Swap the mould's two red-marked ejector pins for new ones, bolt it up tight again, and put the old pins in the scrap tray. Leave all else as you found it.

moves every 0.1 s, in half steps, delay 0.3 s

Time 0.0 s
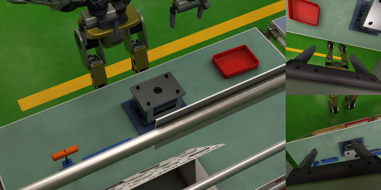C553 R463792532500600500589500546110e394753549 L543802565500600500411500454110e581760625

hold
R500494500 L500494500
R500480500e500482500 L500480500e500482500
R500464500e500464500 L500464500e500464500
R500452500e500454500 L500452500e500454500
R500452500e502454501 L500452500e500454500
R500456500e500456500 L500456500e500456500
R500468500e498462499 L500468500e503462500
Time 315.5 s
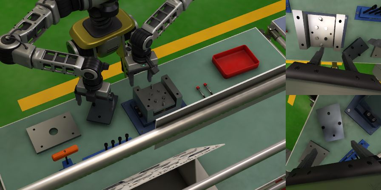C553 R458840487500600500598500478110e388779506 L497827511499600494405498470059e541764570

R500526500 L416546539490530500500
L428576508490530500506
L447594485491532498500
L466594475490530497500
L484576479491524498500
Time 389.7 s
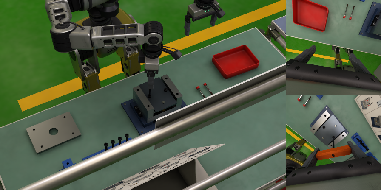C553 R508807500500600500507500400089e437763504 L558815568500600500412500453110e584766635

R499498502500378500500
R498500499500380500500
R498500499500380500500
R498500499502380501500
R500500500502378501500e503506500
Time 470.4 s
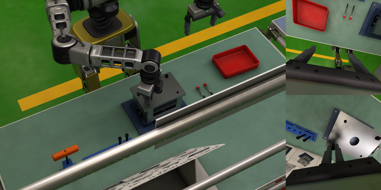C553 R507827487500600500541500591012e436774501 L558815568500600500412500453110e584766635

hold
hold
R500504497498516499500
R500504497498536499500
R500504497499570502500e500488503
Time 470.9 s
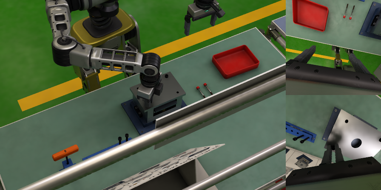C553 R507830487500600501540499591012e436775501 L558815568500600500412500453110e584765635

R500504497499600502500
R500504497500616500500
R500504497500620500500
R500504497500620500500
R500504497499620502500
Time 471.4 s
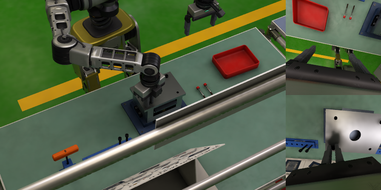C553 R507830487500600500577500563012e436774501 L558815568500600500412500453110e584765635

R500504497499620502500
R500504497500620500500e500488503
R500504497500620500500
R500504497499620502500
R500504497499620502500
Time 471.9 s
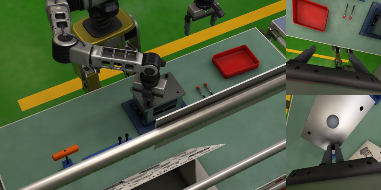C553 R507830487500600500592500461012e436772501 L558815568500600500412500453110e584765635

R500504497500620500500
R500504497500620500500e502486504
R500504497499620502500
R500504497499620502500
R500504497499620502500
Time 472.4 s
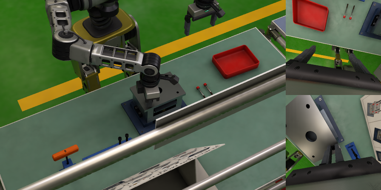C553 R507830487500600500509500400012e437770502 L558815568500600500412500453110e584766635

R500504497499620502500
R500504497499620502500
R500504497497620500500e503484505
R500504497497620500500
R500504497500620500500
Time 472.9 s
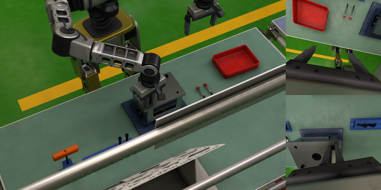C553 R507830487500600501416500445012e437767503 L558815568500600500412500453110e584766635

R500504497500620500500e506482508
R500504497500620500500
R500504497500620500500
R500504497499618502500
R500504497499610502500
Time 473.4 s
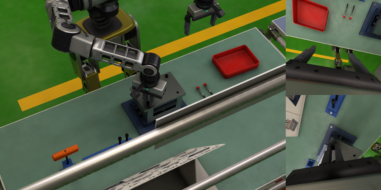C553 R507830487500600500413500549012e438762504 L558815568500600500411500453110e584766635

R500504497500572500500
R500504497500528500500
hold
hold
R501500498
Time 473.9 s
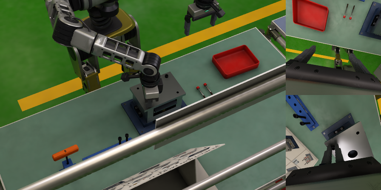C553 R507830487500600500488500599012e439759506 L558815568500600500412500453110e584766635

hold
hold
hold
R500500500
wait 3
R501502498500486500510
R500502497500464500500
R500504497500430500500
R500502500500400500500
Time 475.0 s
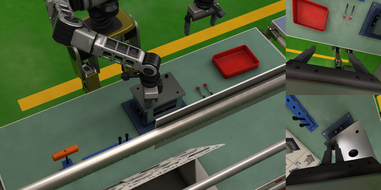C553 R507830487500600500489500599012e439758506 L558815568500600500412500453110e584766635

R500500500500386500500
R500498500500382500500
R500500500500382500500
R500500500500382500500
R500500500500382500500
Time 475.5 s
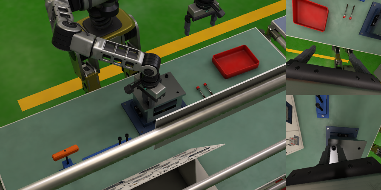C553 R507831487500600500422500563022e438762505 L558815568500600500412500453110e584766635

R500500500500382500500e500508497
R500500500500384500500
R500500500500384500500
R500500500500382500500
R500500500500382500500
